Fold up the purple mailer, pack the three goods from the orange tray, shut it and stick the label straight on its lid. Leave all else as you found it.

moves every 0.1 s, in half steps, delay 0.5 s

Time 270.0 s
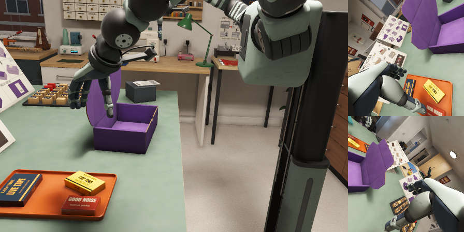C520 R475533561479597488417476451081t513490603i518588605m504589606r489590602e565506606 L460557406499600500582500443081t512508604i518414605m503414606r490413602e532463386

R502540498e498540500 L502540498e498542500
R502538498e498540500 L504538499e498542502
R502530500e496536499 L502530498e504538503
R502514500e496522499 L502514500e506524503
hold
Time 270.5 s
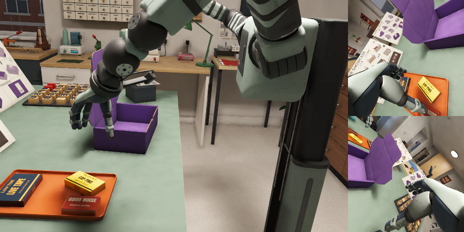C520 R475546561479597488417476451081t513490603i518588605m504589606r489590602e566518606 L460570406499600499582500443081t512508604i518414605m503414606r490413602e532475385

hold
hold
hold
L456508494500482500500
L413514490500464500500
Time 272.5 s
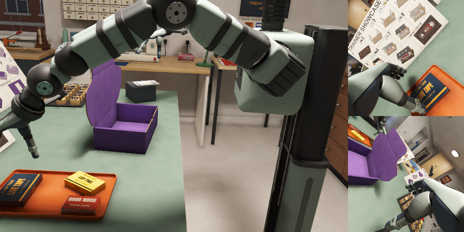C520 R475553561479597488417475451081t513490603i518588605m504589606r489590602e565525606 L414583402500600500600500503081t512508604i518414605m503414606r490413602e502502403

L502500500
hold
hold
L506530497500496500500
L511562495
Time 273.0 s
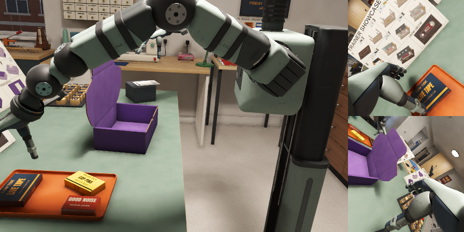C520 R475553561479597488417476451081t513490603i518588605m504589606r489590602e565525606 L414583402500600500600500503081t512508604i518414605m503414606r490413602e502503403

L511578495500496498500
L504574497
L504556499
L504536499
L502524498500500502500
L502522498
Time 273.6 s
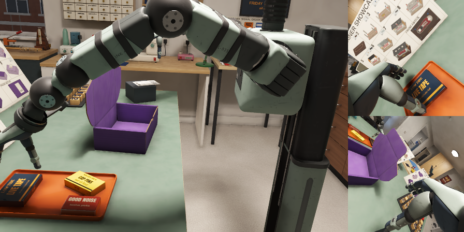C520 R475553561479597488417475451081t513490603i518588605m504589606r489590602e565525606 L415594402501600500600499506081t512508604i518414605m503414606r490413602e499508403

L502514500
hold
hold
Lt500495500i500505500m500503499r500503500
Lt500493500i500506500m500504499r500504500
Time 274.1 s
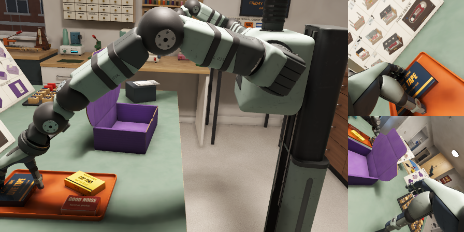C520 R475553561479597488417475451081t513490603i518588605m504589606r489590602e565525606 L415605401500600500600500506081t512508604i518414605m503415606r490413602e497515403

Li500506500m500505500r500504500
Lt500495500i500505500m500506501r500504500
L504500499t500494500i500506500m500506501r500504500
Lt500496500i500501500r500504500
Lt500498500m500505500r500504500
Lm500505500r500504500
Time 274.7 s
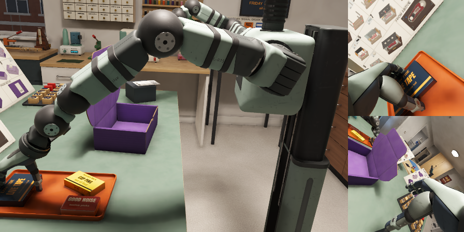C520 R475553561479597488417476451081t513490603i518588605m504589606r489590602e565525606 L414605402499600500600501506070t512502604i518420605m503418604r490417602e497516403

Lt500493501i500505501m500501501r499500500
Lt500487501i500508501m500502501r500501500
Lt500481500i500511500m500504500
Li500510500
Lm500505500r500502500
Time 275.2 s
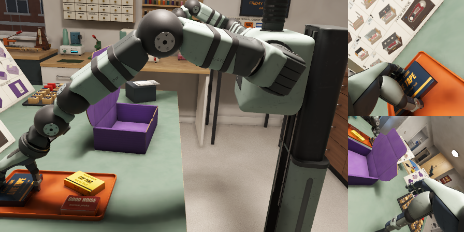C520 R475553561479597488417476451081t513490603i518588605m504589606r489590602e565525606 L414605402500600500600500506067t513500604i518421605m503421605r490421602e497516403

hold
L504502499t500484500i500511501
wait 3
L504486499
L502456498
L504418503500504500500
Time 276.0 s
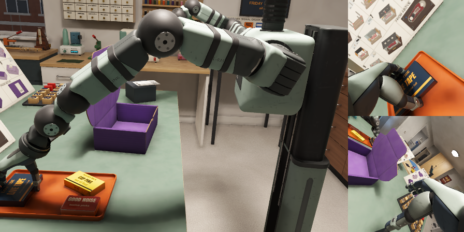C520 R475553561479597488417475451081t513490603i518588605m504589606r489590602e565525606 L414605402500600500600500506064t513498604i518422605m503421605r490420602e497516403

L513390510500510500500
L535394525500526500500
L566426547502550500500
L588462562502568498500e549448468
L596486567502574498500e540466469
L598498570502576500500
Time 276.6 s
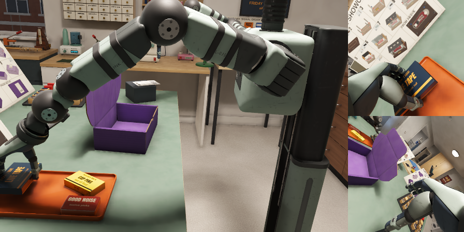C520 R475553561479597488417476451081t513490603i518588605m504589606r489590602e565525606 L416591402500600500600500502064t513498604i518422605m503421605r490421602e501505403

L597502572502576500500
L597500576502576500500
L594500581502576498500
L584500594502570498500
L568500608502562500500
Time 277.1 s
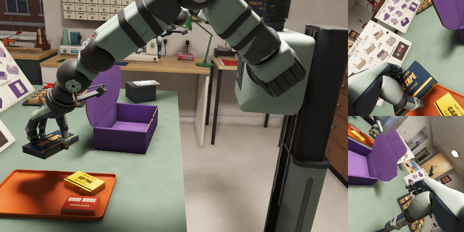C520 R475553561479597488417476451081t513490603i518588605m504589606r489590602e565525606 L437581417500600500586500448064t512498604i518422605m503421605r490421602e513491396

L551500618502550500500
L532500625500540498500
L519500628500532498500i499510500m501504500r501503500
L513498629502526500500
L513498629502524500500
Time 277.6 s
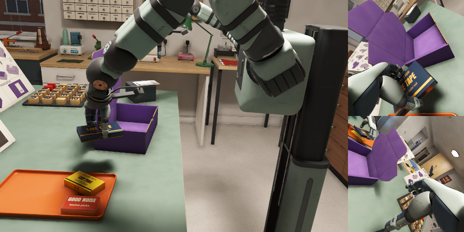C520 R475553561479597488417476451081t513490603i518588605m504589606r489590602e565525606 L459581441500600500538500407064t512498604i518422605m503421605r490421602e515486401

L511498627502524500500
L509498626502524500500
L503498626502522500500
L501498597502516502500
L502498547
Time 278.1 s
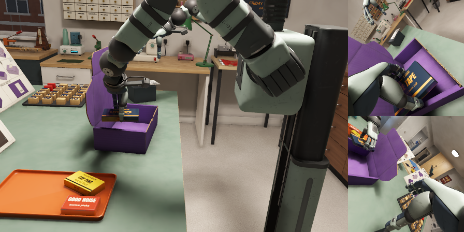C520 R475553561479597488417476451081t513490603i518588605m504589606r489590602e565525606 L465582474501600500509500400064t513499604i517422605m504421605r490421602e507488420

L503498508500502500500
hold
hold
hold
L506534497
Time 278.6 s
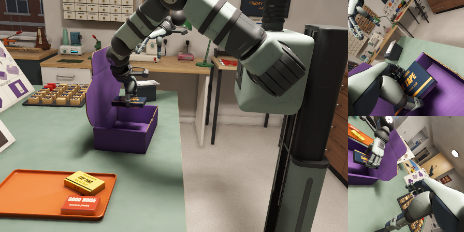C520 R475553562479597487417475451081t512490603i518588605m504589606r489590602e565525606 L465582502500600500492500400064t513499604i517422605m504421605r490421602e503494437

L511570493
L511586491
L503576494
L503556496
L504538499
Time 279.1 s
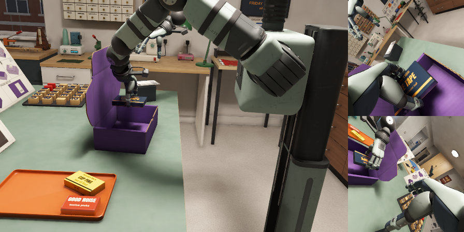C520 R475553561479597488417475451081t513490603i518588605m504589606r489590602e565525606 L466584501501600500492500400064t512499604i517422605m504421605r490421602e502496437

L502526498
L502520498
L502510498
hold
hold
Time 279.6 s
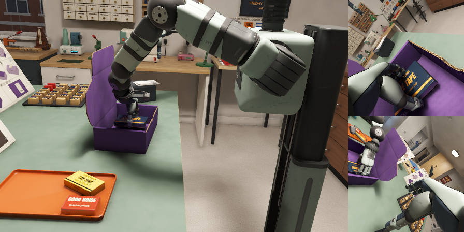C520 R475553561479597488417476451081t513490603i518588605m504589606r489590602e565525606 L467602501501600500492500400064t512499604i517422605m504421605r490421602e497506440

hold
hold
hold
L503496496
hold
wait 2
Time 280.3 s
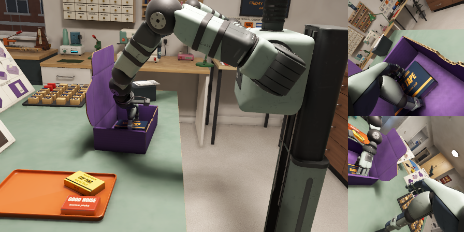C520 R475553561479597488417475451081t513490603i518588605m504589606r489590602e565525606 L467605501501600500492500400064t513499604i517422605m504421605r490421602e497508441

Lt500492500i500505500m500502500r500502500
Lt500501500i500501500m500501500r500500501
Li500499500m500499500r500499500
hold
Lt500500501i500498500m500498500r500498499
Lm500498500r500498500
Lt500503500i500496500m500496500r500496500
Li500497500m500497500r500497500
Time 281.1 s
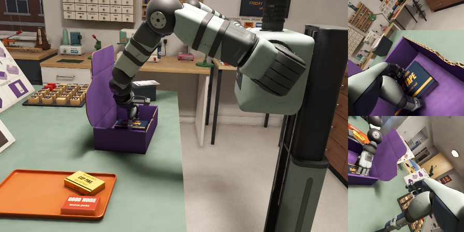C520 R475553561479597488417475451081t513490603i518588605m504589606r489590602e565525606 L467605500501600500492500400066t512500604i518422605m503421605r490421602e497508441

Lm500499500r500499500
hold
L500484498
L500458498e508476487
L500424498
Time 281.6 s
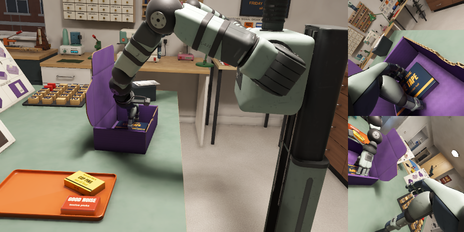C520 R475553561479597488417475451081t513490603i518588605m504589606r489590602e565525606 L467605500501600500492500400072t512502605i518418605m503418605r490417602e497508441

L501394496
L502398472500494500500
L499432429500482500500
L496470393500472500500
L493490374500466500500
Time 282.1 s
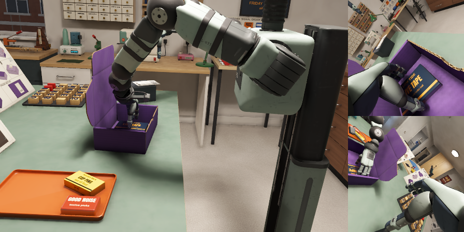C520 R475553561479597488417476451081t513490603i518588605m504589606r489590602e565525606 L467596500501600500492500400074t512504604i518417605m503417605r490417602e499502438

L491498370500462500500
L491500372500462500500
L493500374498460500500
L493500374498458500500
L490500380498450500500
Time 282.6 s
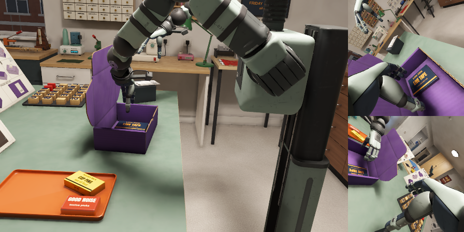C520 R475553561479597488417475451081t513490603i518588605m504589606r489590602e565525606 L466581481500600500510500401074t512504604i518417605m503417605r490417602e507488424

L489500389498440500500
L486500407498432500500
L486500425498428500500
L486500440498426500500e517490496
L487500450498426500500e509488511
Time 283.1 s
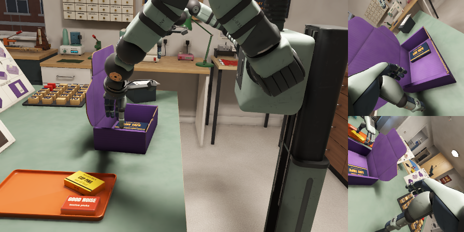C520 R475553561479597488417475451081t513490603i518588605m504589606r489590602e565525606 L463581448500600500548500412074t512504604i518417605m503417605r490417602e516483405

L488500456500428500500e500488530
L487500460498428500500e492486547
L487500464498428500500
L486500466498428500500
L486502466498426500500
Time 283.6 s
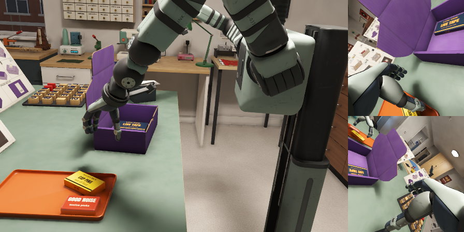C520 R475553561479597488417476451081t513490603i518588605m504589606r489590602e565525606 L459582429500600500591500459074t512504604i518417605m503417605r490417602e522480401

L486502468498426500500
L488502466500426500500
L488500466500426500500
L486500466498426500500
L486500466498426500500
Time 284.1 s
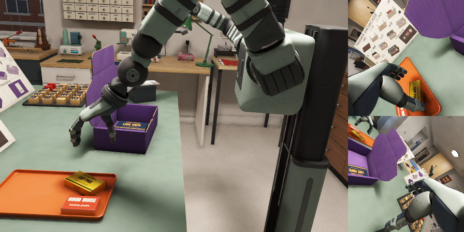C520 R475553561479597488417476451081t513490603i518588605m504589606r489590602e565525606 L454582419501600500597499524074t512504604i518417605m503417605r490417602e519478415

L490500472498442500500
L496500485498472502500
hold
L504500499500500500500
hold
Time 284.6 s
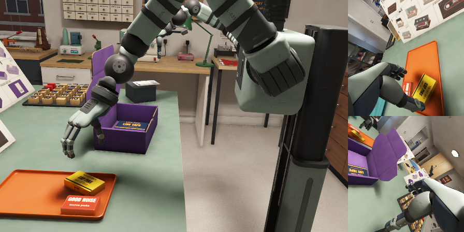C520 R475553561479597488417475451081t513490603i518588605m504589606r489590602e565525606 L451582411501600500560499580074t512504604i518417605m503417605r490417602e512483427

hold
L499532496t500496500i500505500m500503500r499504500
L497566494502500500500t500495500i500506500m500505500r499505500
L499584494m500505500r500505500
L501580494t500496500i500503500m500501500
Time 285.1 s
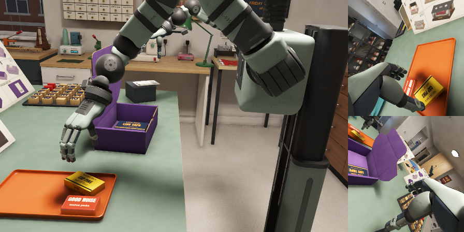C520 R475553561479597488417475451081t513490603i518588605m504589606r489590602e565525606 L450582409500600500550500587074t512504604i518417605m503417605r490417602e510485429

L503558496t500499500i500501500m500502500r500501500
L504536499m500501500
L504524499
L502524498
L500516498
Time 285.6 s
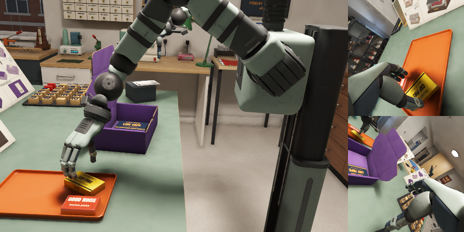C520 R475553561479597488417476451081t513490603i518588605m504589606r489590602e565525606 L449597409501600500550499587064t513499605i518423605m503422605r490422602e502495429

hold
L502498498
hold
Lt500498500i500503500m500502500r500502500
Lt500495500i500507500m500505500r500505500
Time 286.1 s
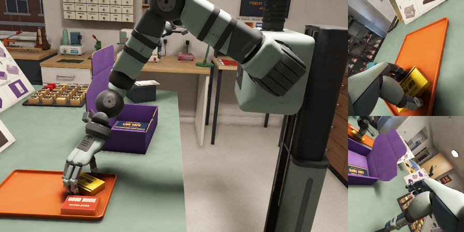C520 R475553561479597488417475451081t513490603i518588605m504589606r489590602e565525606 L449605409501600500550499587063t513498605i518423605m504423605r489422602e499500429

Lr500505500
Lt500495500i500506500m500505500r500505500
Lt500496500i500506500m500505500r500505500
Lt500496500i500505500m500505500r500505500
Lt500496500i500502500m500505500r500505500
Lt500501500i500499500m500505500r500505500
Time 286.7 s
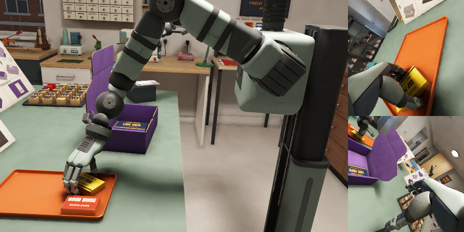C520 R475553561479597488417475451081t513490603i518588605m504589606r489590602e565525606 L449605409500600500550499587057t513496605i517427605m503426605r489425602e499500429

Lt500499500i500500501m499500500r500505500
Lt500494500i500504500m500501500r500505500
Lt500486499i500507499m500501499r500501500
Lt501483499i500509499m500504499r500502500
Li500507499r500503500
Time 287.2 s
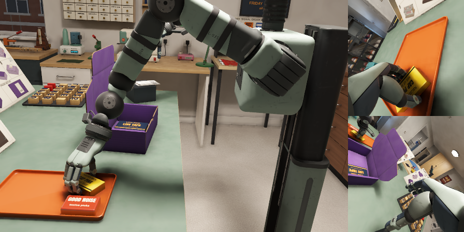C520 R475553561479597488417475451081t513490603i518588605m504589606r489590602e565525606 L449605409500600500550499587048t513492605i518432605m504432605r489432602e499500429

Lt500485498i500509499m500505499
hold
Lr501504499
hold
hold
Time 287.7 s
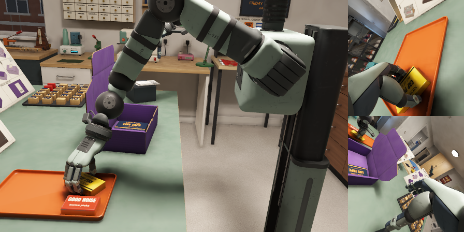C520 R475553561479597488417475451081t513490603i518588605m504589606r489590602e565525606 L449605409500600500550499587045t513491605i518433605m503433605r489434602e499500429

L502494498
L500470498
L500440498
L503410504500504500500
L508394515500514500500
L521412539502538500500
L532444561502558500500
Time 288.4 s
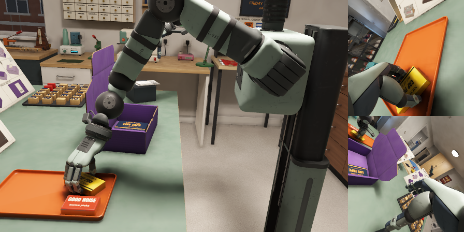C520 R475553561479597488417476451081t513490603i518588605m504589606r489590602e565525606 L449604409500600500550499587045t513492604i518434605m503434605r490435602e500498429

L539476574502570500500
L538494580502572500500
L536502592502570500500
L535502604502566500500
L531500613502558500500
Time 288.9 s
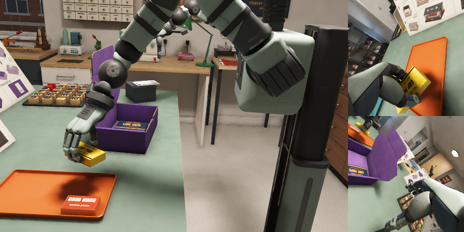C520 R475553561479597488417475451081t513490603i518588605m504589606r489590602e565525606 L452583415500600501565499576045t513492604i518434605m503434605r490435602e514481428

L524500618502548500500
L518498621502536500500
L512498621502530500500
L496498617502524500500
L486500605502518500500
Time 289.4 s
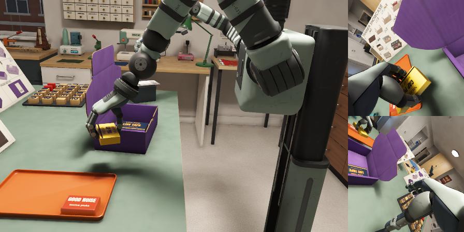C520 R475553561479597488417476451081t513490603i518588605m504589606r489590602e565525606 L461582439500600500597500523045t513492604i518434605m503434605r490435602e520475430

L487500567500510500500
hold
Lt499484498m501503500r500503500
L503498494502500500500
L503504496
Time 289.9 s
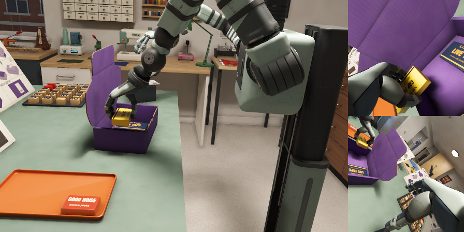C520 R475553561479597488417475451081t513490603i518588605m504589606r489590602e565525606 L463581471500600500600500493045t513492604i518434605m503434605r490435602e520478445

L498536500
L496568501e448550509
L496582499e437562502
L501578496e449560505
L503556496e468546512
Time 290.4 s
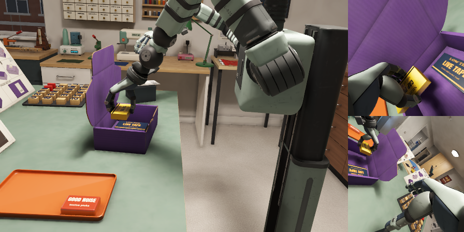C520 R475553561479597488417476450081t513490603i518588605m504589606r489590602e565525606 L462582476500600500600500491045t513491604i518434605m504434605r489434602e520479447

L506538499e480532511
L504524499e481526504
L502520498e482524498
L500512498e488516496
Le494508499
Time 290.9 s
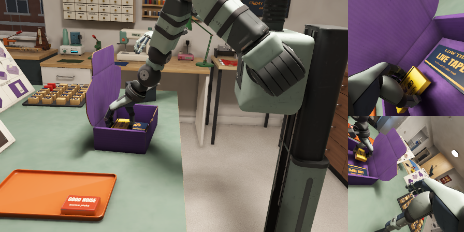C520 R475553561479597488417476451081t513490603i518588605m504589606r489590602e565525606 L461599477501600500600499490045t513491604i518434605m504434605r489434602e508492449

hold
hold
Lt500488499i500506499m500503499r500503499
Lt500496500i500502500m500501500r500501500
Lt500501500i500499500m500499500r500499500
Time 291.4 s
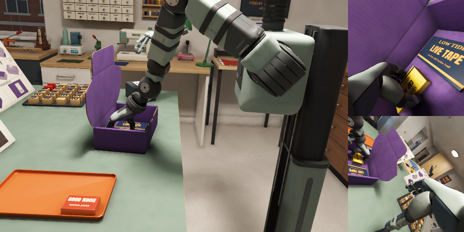C520 R475553561479597488417476451081t513490603i518588605m504589606r489590602e565525606 L461605477500600500600500490045t513491604i518434605m504434605r489434602e505496448

hold
Li500499500m500499500r500499500
Lt500501500i500499500m500499500r500499500
Lt500503500i500497500m500497500r500497500
Lt500505500i500494500m500494500r500493500
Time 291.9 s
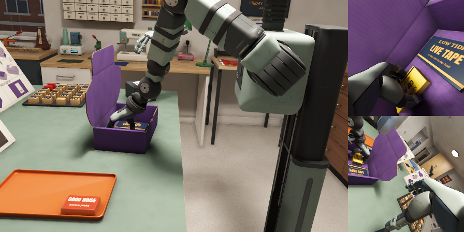C520 R475553561479597488417475451081t513490603i518588605m504589606r489590602e565525606 L461605477500600500600500490046t513492604i518434605m504433605r489434602e505496448

Lt500503500
Lt500499500
Lt500498500
hold
L502494498
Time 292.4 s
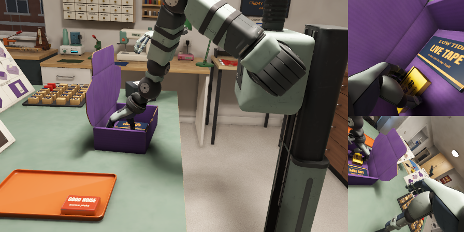C520 R475553561479597488417476451081t513490603i518588605m504589606r489590602e565525606 L461605477500600500600500490052t513495604i518431605m504431605r489431602e505496448

L502472498
L501444496
L501410496
L506394489
L516414456500498500500
L523450418
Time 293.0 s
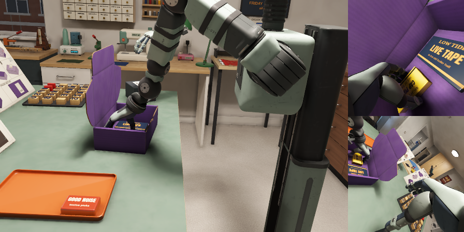C520 R475553561479597488417476451081t513490603i518588605m504589606r489590602e565525606 L461604477500600500600500490057t513495604i518426605m504426605r489426602e506494448

L515480391
L500494379500498500500
L491500374
L489500375500498500500
L489500375500496500500
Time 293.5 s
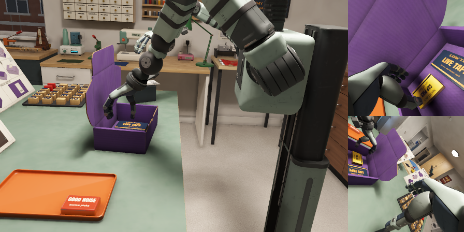C520 R475553561479597487417475451081t513490603i518588605m504589606r489590602e565525606 L463583471500600500600500491057t513495604i518426605m504426605r489426602e517478436

L487500375e522518398
L482500377500496500500e525524404
L480502376500496500500e525526417
L480502376500494500500e526526429
L480502376498494500500e522526438
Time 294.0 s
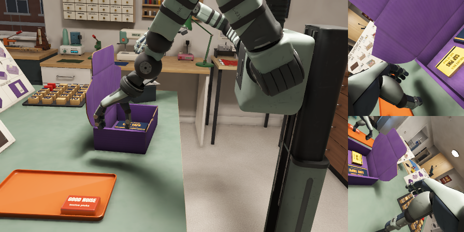C520 R475553561479597488417476451081t513490603i518588605m504589606r489590602e565525606 L462582439500600501600500493057t513495604i518426605m504426605r489426602e520478410

L480500376
L481500386500496500500
L490500428
L498500473
hold
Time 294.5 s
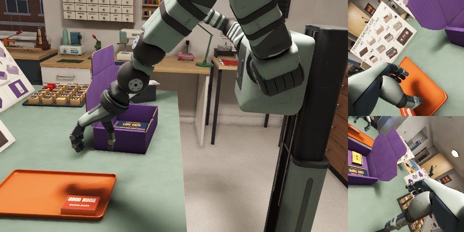C520 R475553561479597488417475451081t513490603i518588605m504589606r489590602e565525606 L457582407501600501600500497057t513495604i518426605m504426605r489426602e528484388

hold
hold
hold
L502500500
hold
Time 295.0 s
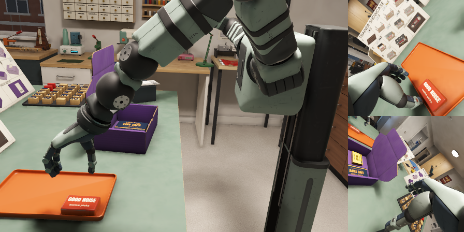C520 R475553561479597488417476451081t513490603i518588605m504589606r489590602e565525606 L453582388501600501600499499057t513495604i518426605m504426605r489426602e530488381

L502498502
hold
hold
L504510501500500502500t500501500i500498500m500498500r500498500
L506520501t500505500i500495500m500495500r500495500
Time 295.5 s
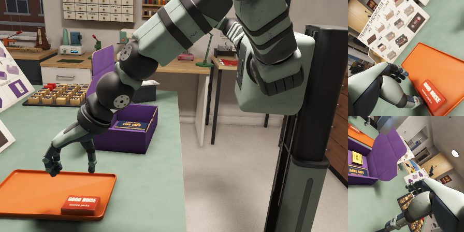C520 R475553561479597488417476451081t513490603i518588605m504589606r489590602e565525606 L453583388501600501600499499057t513495604i518426605m504426605r489426602e530488382

L506526501498498502500t500508500i500492500m500492500r500492500
L506526501t500511500i499492501m500489500r500490500
L506526501t500511499i500492500m500489500r500489500
L504526501i500493499m500492500
L504526501t500504499
